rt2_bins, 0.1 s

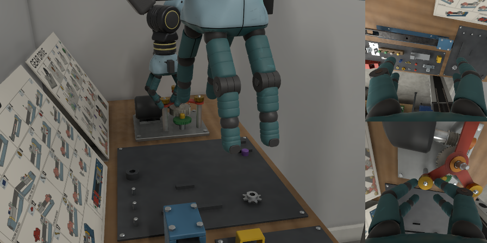R 391 -420 957, 0 0 -100, -100 -5 0, 30, tips 19 -23 131, 19 23 131, -19 23 131, -19 -23 131. L 489 163 1156, 0 0 -100, 0 -100 0, 112, tips 19 66 131, 19 -66 131, -19 -66 131, -19 66 131. Base. Camera 627 473 1286, -28 -88 -39, -95 31 -2

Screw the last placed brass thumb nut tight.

0 128 128 128 128 128 128 185 128 128 128 128 128 128 128 128 128 128 128 128 128 128 128 128 128 128 0 128 128 128 128 128 128 128 128 128 128 128 128 128 128 128
